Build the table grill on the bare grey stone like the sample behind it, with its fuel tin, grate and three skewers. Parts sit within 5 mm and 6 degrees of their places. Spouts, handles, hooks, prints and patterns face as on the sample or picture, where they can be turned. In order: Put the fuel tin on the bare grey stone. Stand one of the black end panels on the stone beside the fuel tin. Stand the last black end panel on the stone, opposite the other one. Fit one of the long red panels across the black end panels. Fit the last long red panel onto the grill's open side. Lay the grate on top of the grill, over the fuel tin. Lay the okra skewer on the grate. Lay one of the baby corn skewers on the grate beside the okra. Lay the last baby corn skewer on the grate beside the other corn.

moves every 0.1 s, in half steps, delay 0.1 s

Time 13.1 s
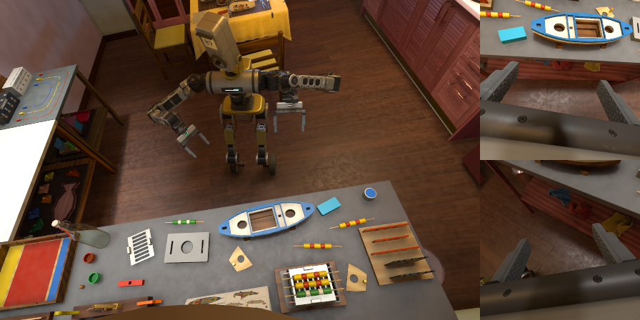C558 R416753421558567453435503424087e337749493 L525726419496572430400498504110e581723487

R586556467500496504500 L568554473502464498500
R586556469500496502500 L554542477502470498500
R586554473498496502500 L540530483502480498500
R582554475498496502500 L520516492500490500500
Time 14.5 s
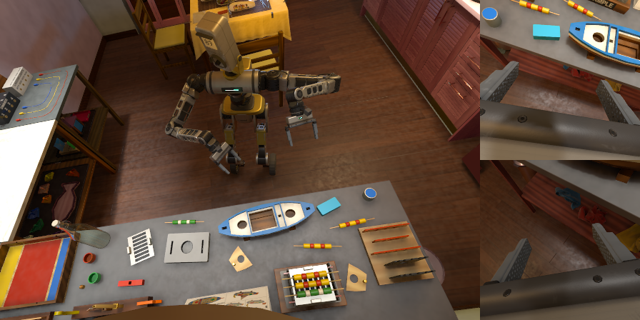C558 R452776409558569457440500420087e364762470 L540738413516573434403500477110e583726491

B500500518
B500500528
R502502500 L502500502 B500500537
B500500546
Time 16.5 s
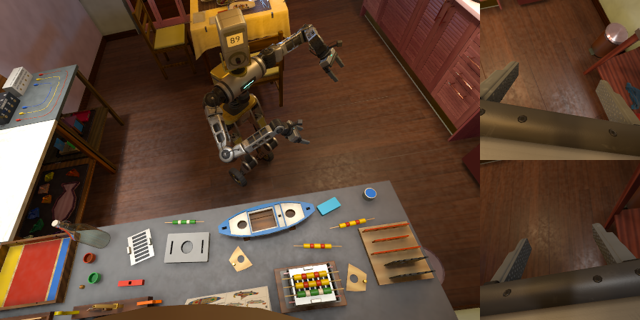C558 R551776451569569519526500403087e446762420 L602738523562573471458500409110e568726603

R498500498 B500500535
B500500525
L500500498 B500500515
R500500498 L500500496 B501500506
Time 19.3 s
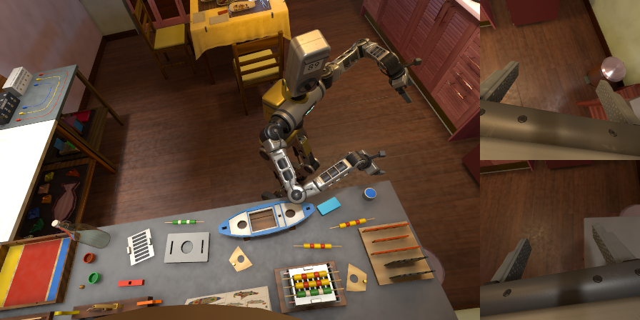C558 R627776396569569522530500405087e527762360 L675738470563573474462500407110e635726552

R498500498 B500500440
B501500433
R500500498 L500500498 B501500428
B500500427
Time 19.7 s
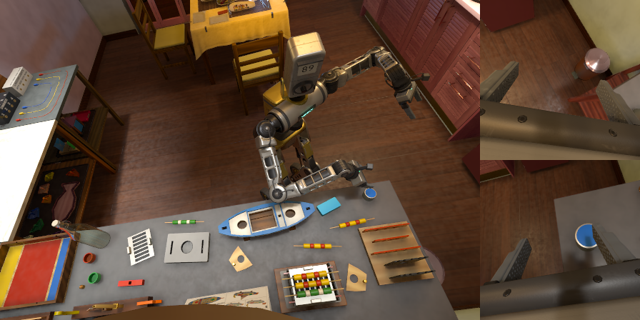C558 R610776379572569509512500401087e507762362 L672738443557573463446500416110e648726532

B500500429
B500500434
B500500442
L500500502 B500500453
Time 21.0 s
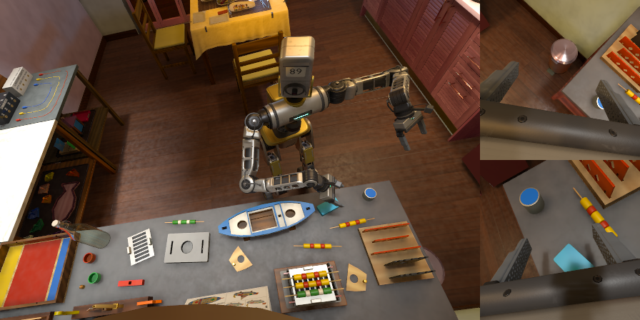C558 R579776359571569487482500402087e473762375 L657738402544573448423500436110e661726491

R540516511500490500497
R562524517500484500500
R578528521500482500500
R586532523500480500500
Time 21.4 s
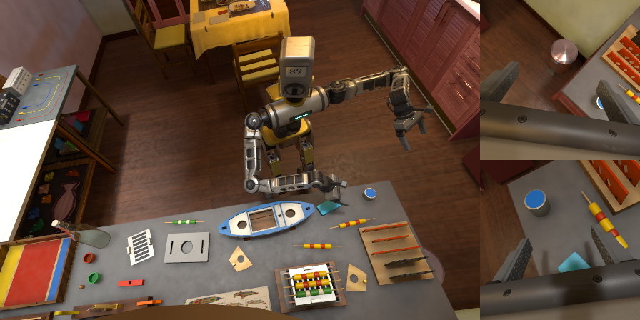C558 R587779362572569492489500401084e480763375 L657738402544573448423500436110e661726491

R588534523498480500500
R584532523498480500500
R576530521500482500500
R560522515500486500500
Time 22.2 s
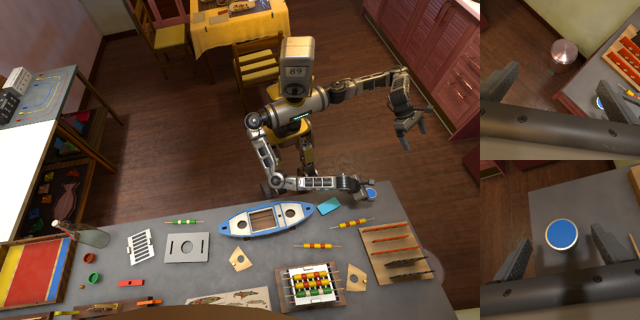C558 R616790369571570509512500401084e507763380 L657738402544573448423500436110e661726491

hold
R506512500
R514526502
R518534502500498498500
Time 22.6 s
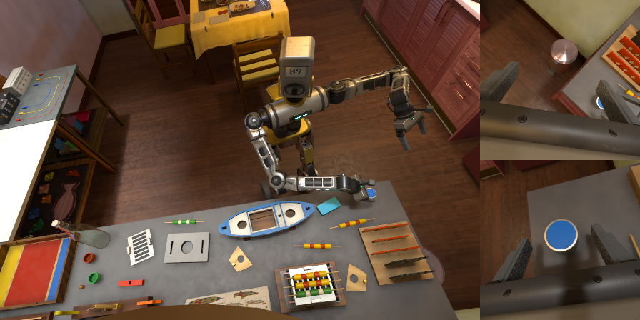C558 R617792369571570508512500401084e507763380 L657738402544573448423500436110e661726491

R516534502
R512530502
R508522500
R504512500
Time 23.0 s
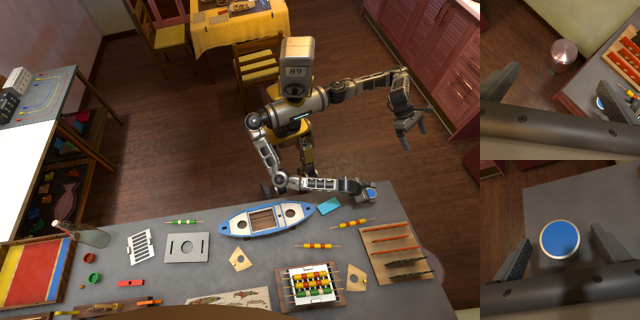C558 R620799370572569509512500401084e511766383 L657738402544573448423500436110e661726491

hold
hold
R500500500500500500497
hold
R500500500500500500497
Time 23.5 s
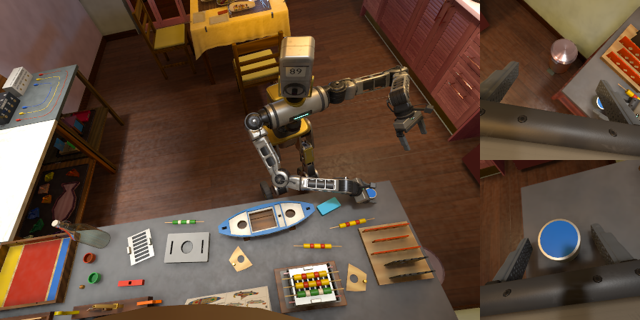C558 R620799370572569509512500401081e511766383 L657738402544573448423500436110e661726491

hold
R500500500500500500497
hold
R500500500500500500497
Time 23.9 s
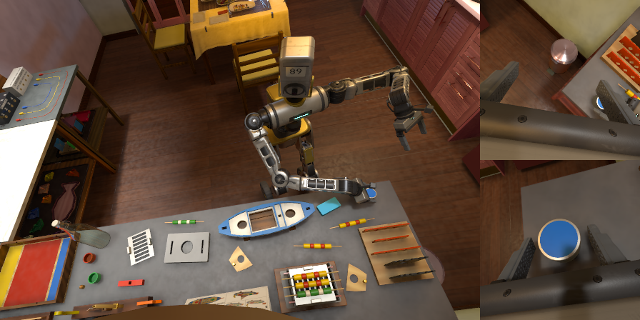C558 R620800370572569509512500401075e511766383 L657738402544573448423500436110e661726491

hold
R500500500500500500497
hold
R500500500500500500497
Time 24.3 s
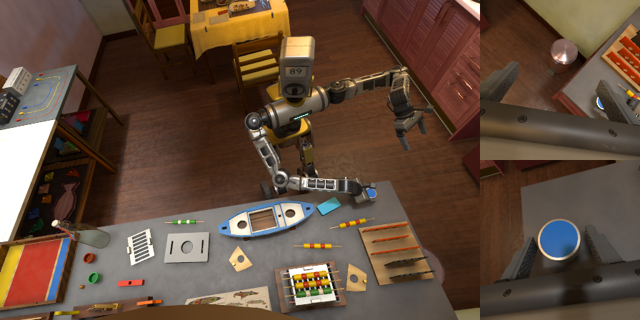C558 R620800370572569509512500401069e511766383 L657738402544573448423500436110e661726491

hold
R500500500500500500497
hold
R500500500500500500497
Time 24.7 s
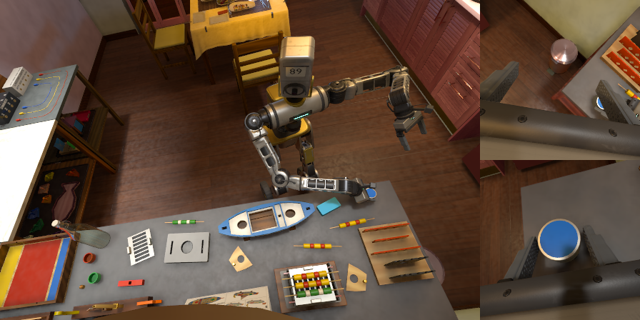C558 R620800370572569509512500401063e511766383 L657738402544573448423500436110e661726491

hold
R500500500500500500497
hold
R500500500500500500497
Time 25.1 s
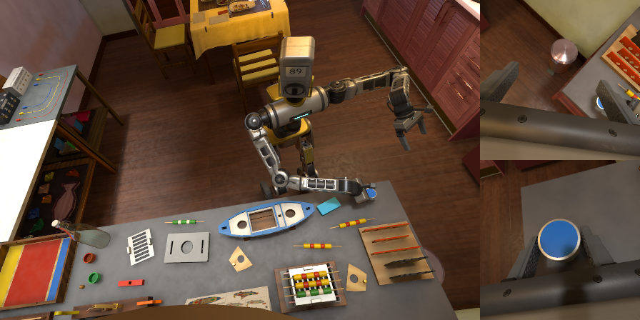C558 R620800370572569509512500401057e511766383 L657738402544573448423500436110e661726491

hold
R500500500500500500497
hold
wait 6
R500478500
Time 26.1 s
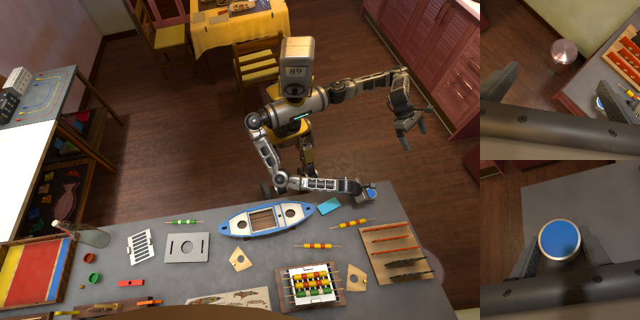C558 R620800370572569509512500401053e511766383 L657738402544573448423500436110e661726491

R500452500
R500426500
R498410498
R490400492500504500500
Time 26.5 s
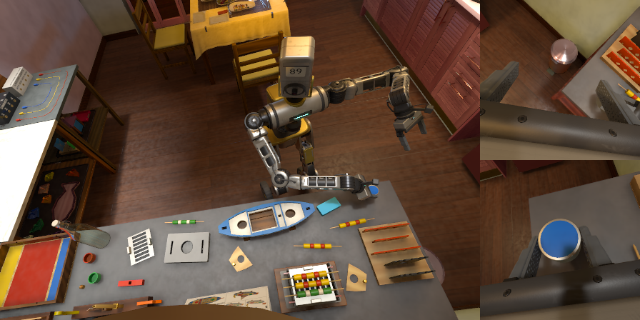C558 R620788370572569509512500401053e511762381 L657738402544573448423500436110e661726491

R478406482500510500500
R451434463500520500500
R429464445500530500500e438500479
R415488435500536500500
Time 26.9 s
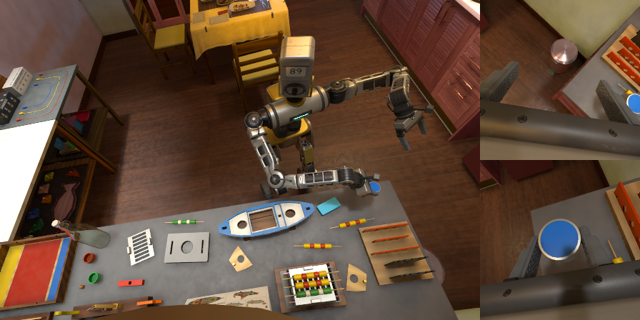C558 R613771364572569501501500400053e507754376 L657738402544573448423500436110e661726491

R413496433500536500500
R411500433500536500500
R411500435500536500500
R411502437500534500500
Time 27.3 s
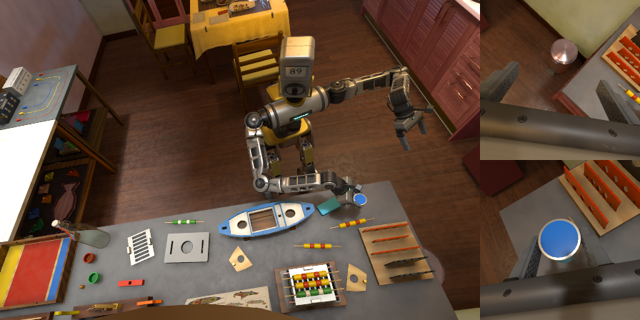C558 R593770349570569481474500404053e490756372 L657738402544573448423500436110e661726491

R409502439500534500500
R405500441500536500500
R405500443500536500500
R403500445500534500500
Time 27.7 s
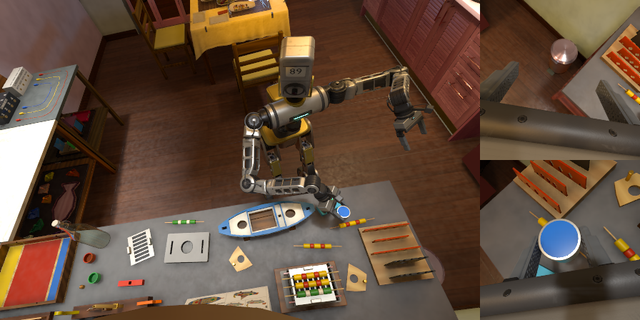C558 R573770336562569463449500414053e475757373 L657738402544573448423500436110e661726491

R401500449500534500500
R399500454500534500500
R399498456500534500500
R397500456502534500500
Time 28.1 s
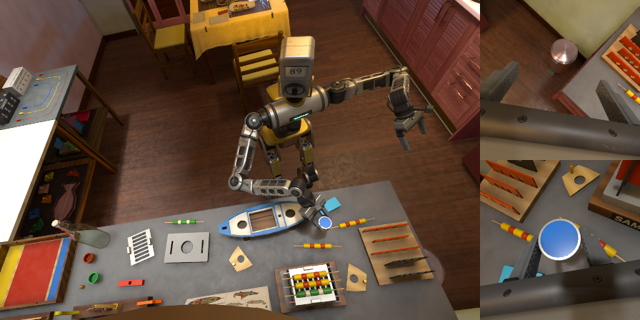C558 R551770325551569448428500430053e461757376 L657738402544573448423500436110e661726491

R397500458500534500500
R395500462500534502500
R395500466500534502500
R393500468500532500500
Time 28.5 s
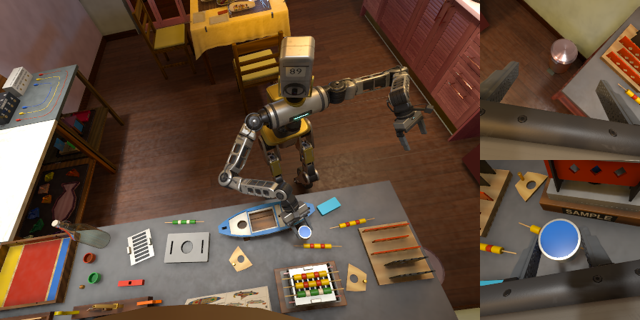C558 R528770316535569437413500451053e449755380 L657738402544573448423500436110e661726491

R394500470500532500500
R392498472500534500500
R392500476500534500500
R390500480500534500500
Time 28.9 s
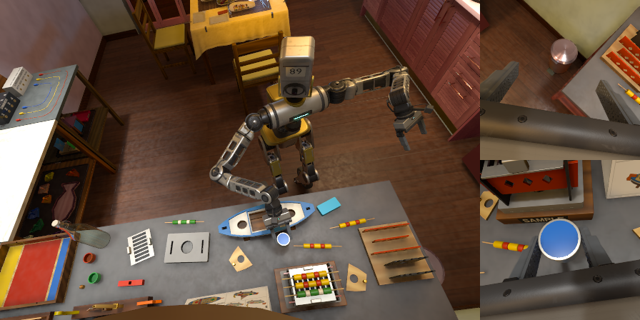C558 R505770309519569430403500474053e439753386 L657738402544573448423500436110e661726491

R390500482500534500500
R390500484500534500500
R390500488500534500500
R390500490500534500500
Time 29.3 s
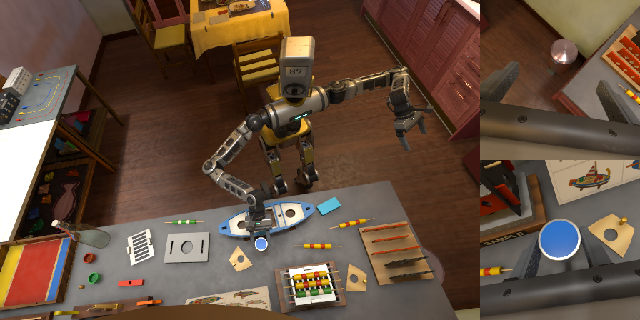C558 R481770305501569428400501499053e430749392 L657738402544573448423500436110e661726491

R390500492500534500500
R388500496500534502500
R388500498500534502500
R388500502500534500500
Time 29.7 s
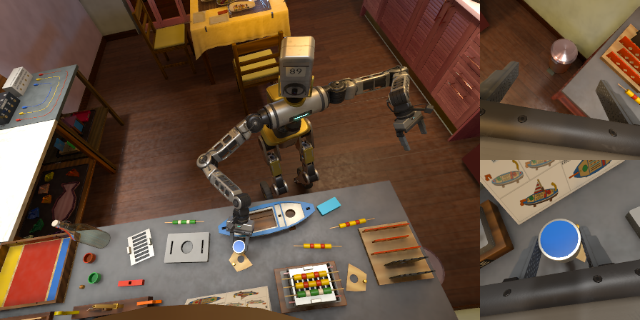C558 R456770303482569430403500525053e424745398 L657738402544573448423500436110e661726491

R388498504500534500500
R390500508500534500500
R390500512500536500500
R390500514500536500500
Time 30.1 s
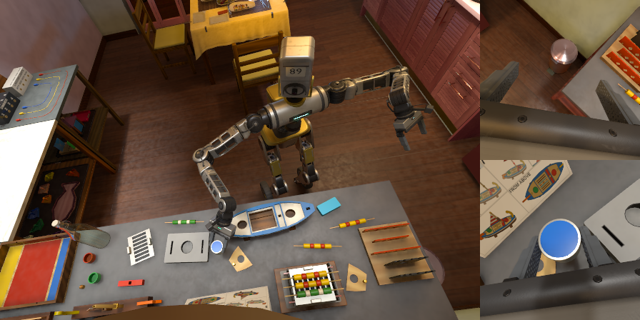C558 R432770304465569437413501549053e420740403 L657738402544573448423500436110e661726491

R390498516500536500500
R390498518500534500500
R392500520500534500500
R392500520500536502500
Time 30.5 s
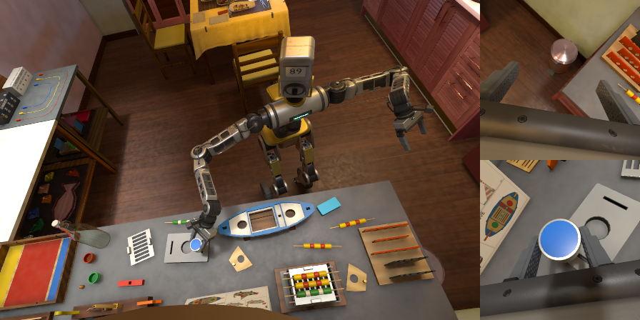C558 R408770308450570448429501570053e418738406 L657738402544573448423500436110e661726491

R396504520500534502500
R418530515500526500500
R444554511500518500500
R474558506500510500500
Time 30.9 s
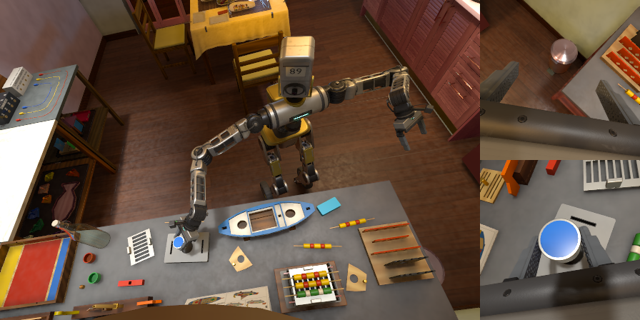C558 R387775311440570461446501584053e418738405 L657738402544573448423500436110e661726491

R492546502e502506496
R502524500e500498498
R502506500
hold
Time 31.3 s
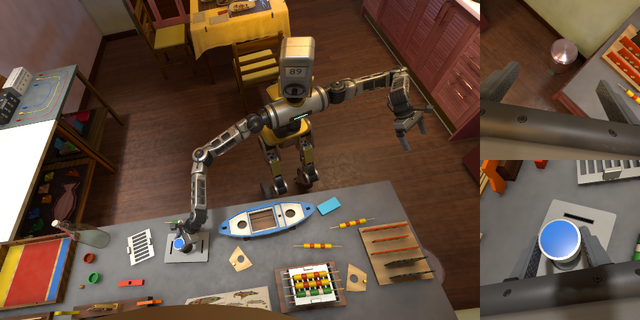C558 R385783312439570463449501586053e419740404 L657738402544573448423500436110e661727491

hold
R508516502500500502500
R516534502
R514544502502500502500
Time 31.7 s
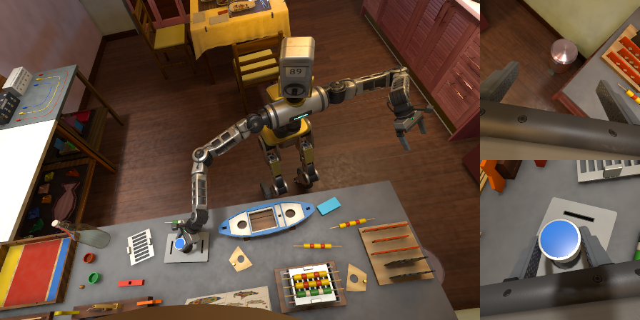C558 R386785312438569463449500586053e419740404 L657738402544573448423500436110e661727491

R506542502
R502538500
R500532500
R500528500
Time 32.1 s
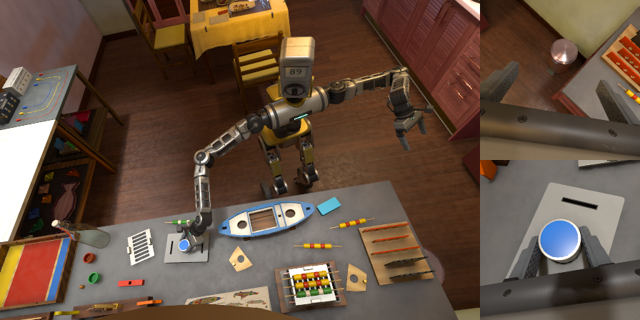C558 R388794312438569463449499586053e420743403 L657738402544573448423500436110e661727491

R502524500
R500514502
R500506502
hold
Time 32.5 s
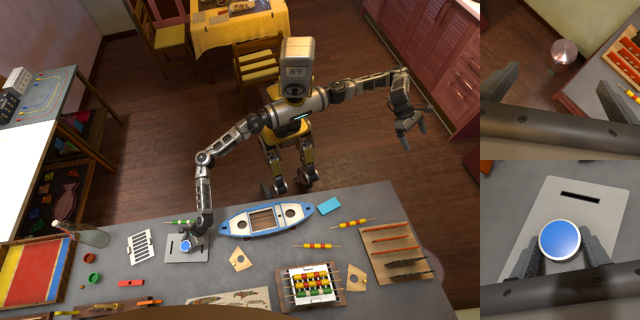C558 R388798312438569463449500586053e420745403 L657738402544573448423500436110e661727491

hold
R500506500500500500519
hold
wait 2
R500486500
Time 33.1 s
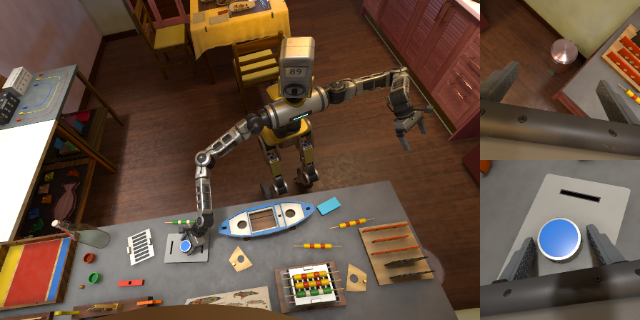C558 R388798312438569463449500586072e420745403 L657738402544573448423500436110e661727491

R500466500
R510450498500494500497
R530448492500482500500
R544458485500470500497
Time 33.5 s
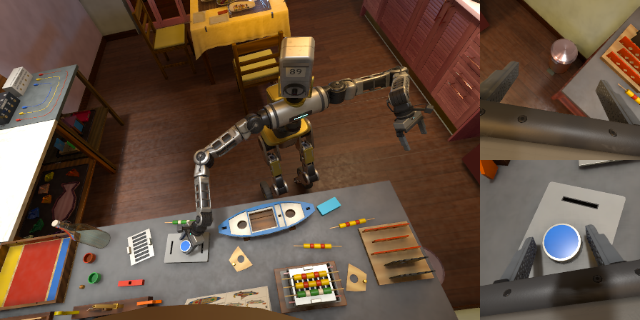C558 R389792312438569462447500585069e419743404 L657738402544573448423500436110e661727491

R554472481502464500500
R558482481502464500497
R558486483500464500500
R558486485500462500497
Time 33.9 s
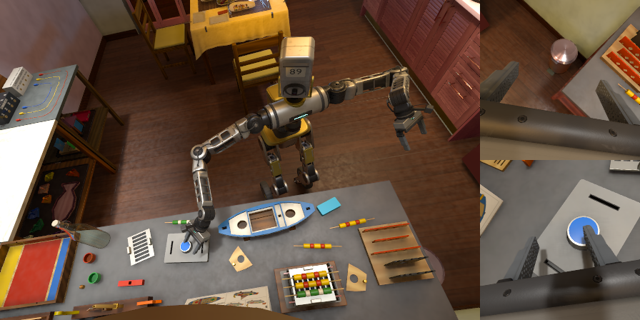C558 R400785308449569449428499570063e417738407 L657738402544573448423500436110e661727491

R560486487500462498500
R562486487500462498497
R562486489500462500500
R562484491500464500497
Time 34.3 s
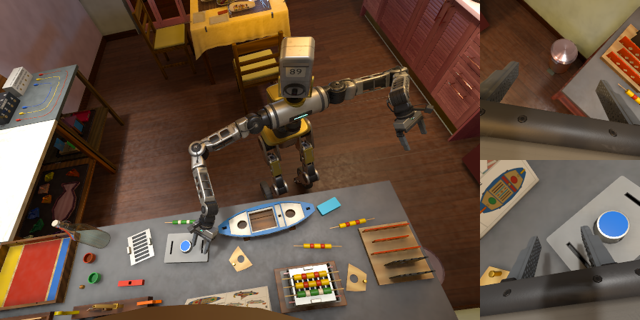C558 R413782306466569436411500547057e415734410 L657738402544573448423500436110e661727491

R564484493500464500500
R566484495500462500497
R564484497500462498500
R564484501500462498497
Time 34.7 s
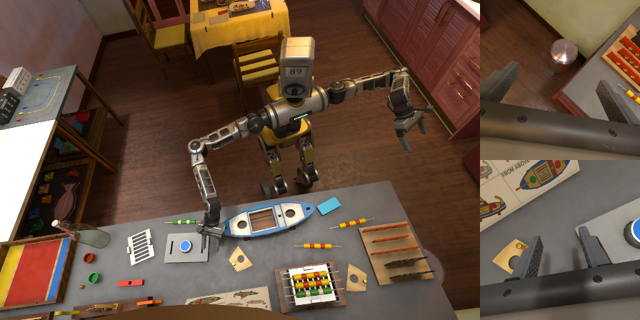C558 R427779304485569429402499520051e414732411 L657738402544573448423500436110e661727491

R564486503500464500500
R566486503500464500497
R566486505502462500500
R566486509502462500497
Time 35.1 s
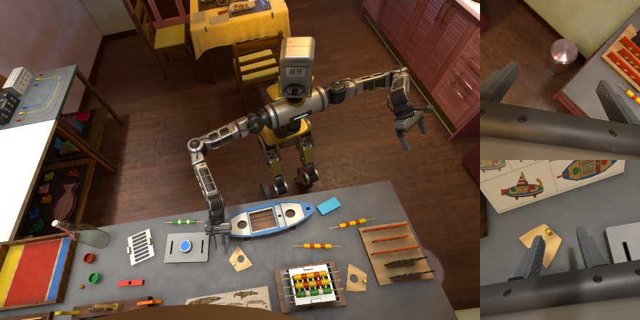C558 R441775305505569428400499492045e414731412 L657738402544573448423500436110e661727491

R564486511500462500500
R562486513500462500497
R562484513500462500500
R562484515500462500497
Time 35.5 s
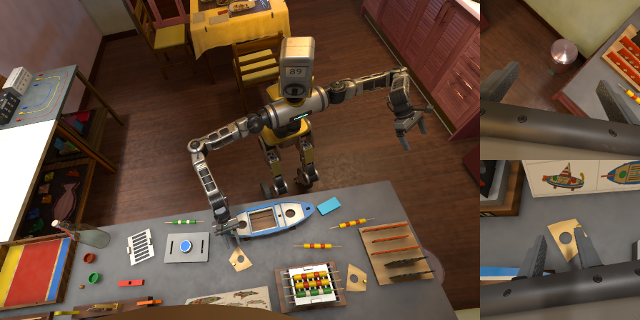C558 R455772307525570433407499464039e414732411 L657738402544573448423500436110e661727491

R562486517500462500500
R558486519500466500497
R550488517502470498500
R534492511502478500497
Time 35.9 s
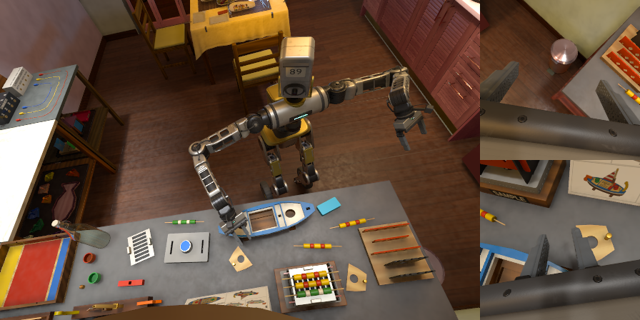C558 R469769311542570442420499440033e416735408 L657738402544573448423500436110e661727491

R516496504500490500500
hold
hold
hold
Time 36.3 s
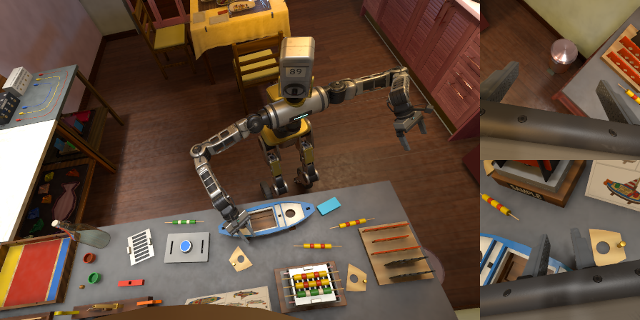C558 R473767312548570447426500433030e417736407 L657738402544573448423500436110e661727491

B500500503
R498502500500500500497 B500500512
B500500525
R502500500 L502500502 B500500539
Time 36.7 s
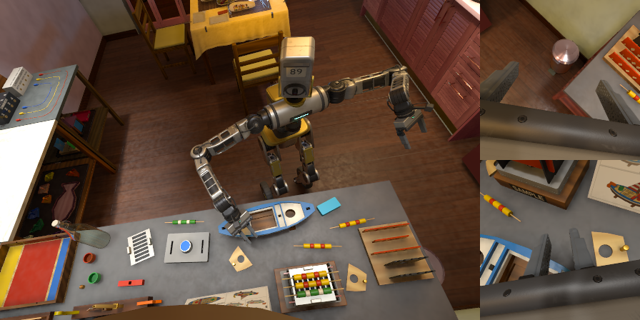C558 R477768311550570448428500431027e418736405 L658738405545573449425500434110e660727493

B500500550
R504498500 B500500559
L500500502 B500500567
R502500500 B500500572
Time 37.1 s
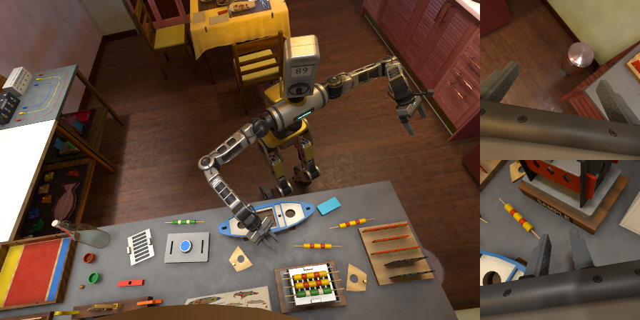C558 R504768304557570457440500420027e429736390 L667738427553573457436500423110e656727511

R502500500 B500500574
B500500574
B500500572
B500500567
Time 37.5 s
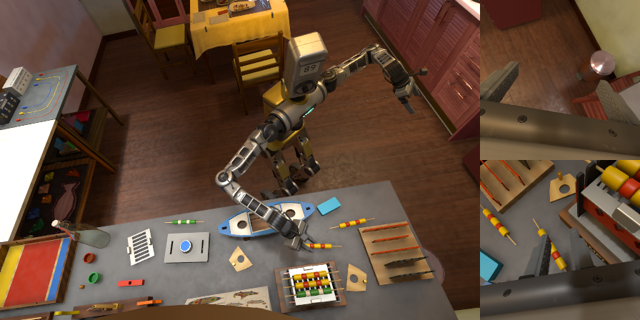C558 R542768303565570471459500409027e450737369 L674738459561573469455500411110e644727539

B500500560
B500500550
R498500500 B500500539
L500500498 B500500527
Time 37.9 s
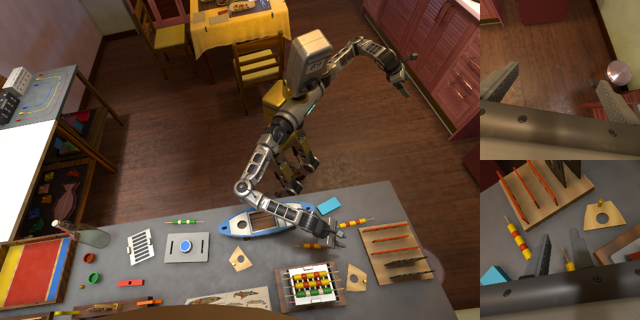C558 R571768307569570482475500403027e470737356 L674738484565573480471500404110e630727558

R498500498 B500500514
R496500498 L500500496 B504500510
B515500520
R502502500 L502502500 B528501538
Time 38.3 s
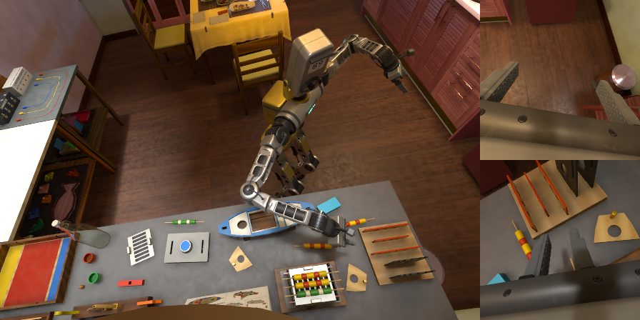C558 R579767309570570486480500402027e477736352 L674738490566573484476500403110e625727563

R508504500 B538502551
L504502502 B540502554
B535501547
B523501532
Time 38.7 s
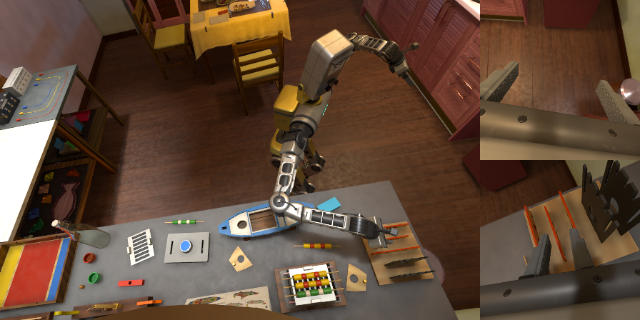C558 R618768310571570497495500400027e507737339 L684738503568573494490500400110e624727568

L498498500 B509500513
R494496500 L498498498
L496498498
hold
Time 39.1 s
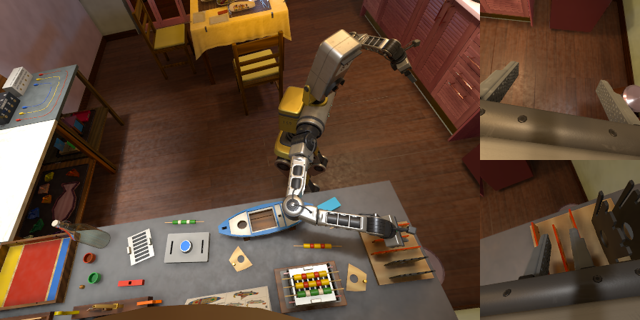C558 R626767311572570499499500400027e520736334 L686738506568573496494500400110e624727570

R502502500
hold
hold
hold
R500478498
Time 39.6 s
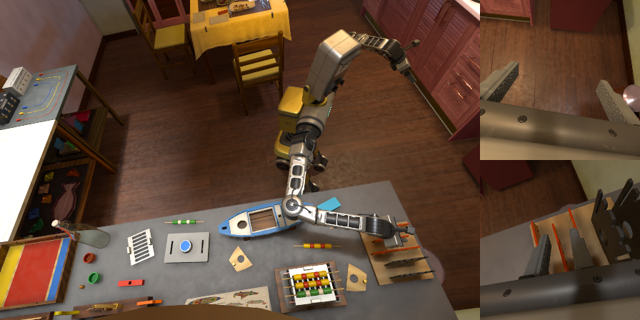C558 R626768311572570499499500400027e519736334 L686738506568573496494500400110e624727570

R500458488500498500500
R503464452500492500500
R505484420500486500500
R505502408500484500500
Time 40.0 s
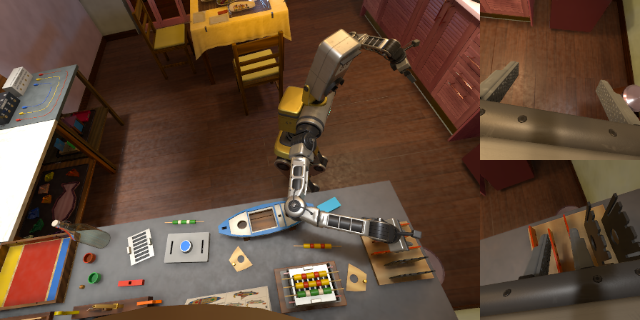C558 R627761304572570502503500400027e522738333 L686738507568573496494500400110e624727570

R505514416500486500500
R503528450500492500500
R502536482
R500524496498500500500
